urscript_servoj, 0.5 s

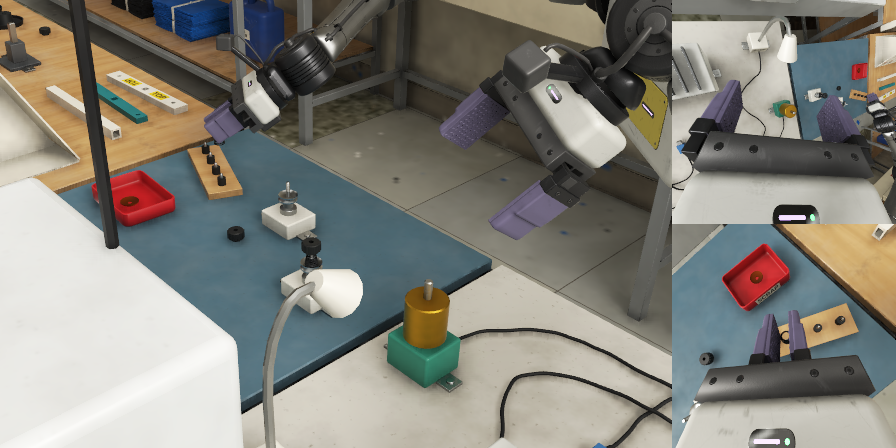R joints 81 47 -100 101 23 -50 -100, 656 -232 901, 82 7 -57, 9 -100 0, 14. L joints 14 75 28 137 82 -95 -115, 377 408 1152, 68 -7 -73, 27 -90 34, 94. Torso joints 283. Base. Camera 540 1034 1490, -5 -85 -52, -100 5 1
servoj([1.4097, 0.8152, -1.7496, 1.7609, 0.4048, -0.8671, -1.7431]) # right
rq_move(216) # right
servoj([0.2387, 1.3059, 0.4801, 2.3882, 1.4362, -1.6597, -2.0137]) # left
rq_move(0) # left
set_torso([0.283])
set_base([0.000, 0.000, 0.0000])

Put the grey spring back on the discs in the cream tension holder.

servoj([1.4426, 0.7531, -1.7565, 2.0030, 0.3898, -1.0498, -1.6866]) # right
rq_move(224) # right
servoj([0.2372, 1.3036, 0.4808, 2.3895, 1.4344, -1.6607, -2.0139]) # left
set_base([0.000, 0.000, -0.0003])
